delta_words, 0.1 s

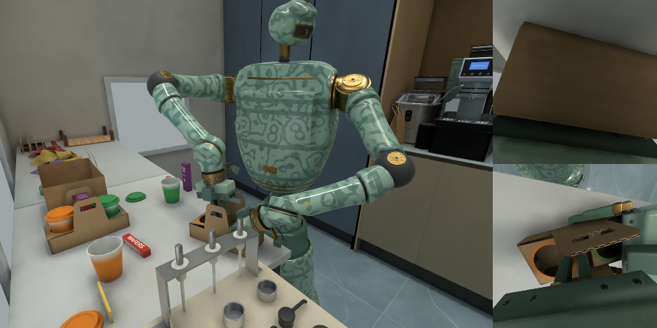R -73 395 653, 14 99 -10, 86 -17 -48, 12. L -54 430 641, -72 58 39, -48 0 -88, 107. Base. Camera 456, 0 32 95, 100 -1 0

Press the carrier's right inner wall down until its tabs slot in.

R right 1 down 9 near 3 tipleft 2 close 3 L down 6 away 3 tipaway 1 cw 1 tipleft 1 B500500500
